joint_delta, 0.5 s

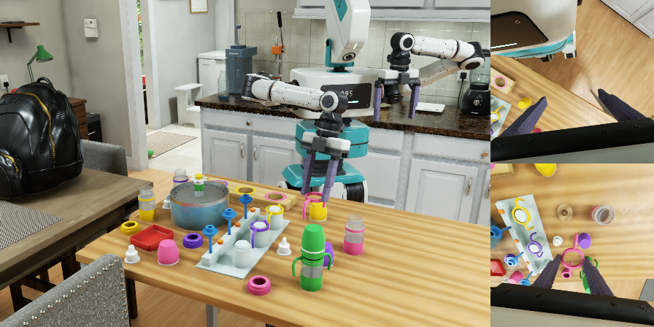R joints 109 32 -108 69 -88 89 -91, 608 -294 197, 15 -22 -96, 82 57 -1, 57. L joints 127 39 -84 122 -49 98 -92, 276 129 317, 0 0 -100, 0 100 0, 128. Torso joints 400. Base. Camera 1735 -760 715, -92 22 -33, 23 97 0

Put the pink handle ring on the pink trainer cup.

R482380517456521530659490 L500499500500500499501500 B500500500
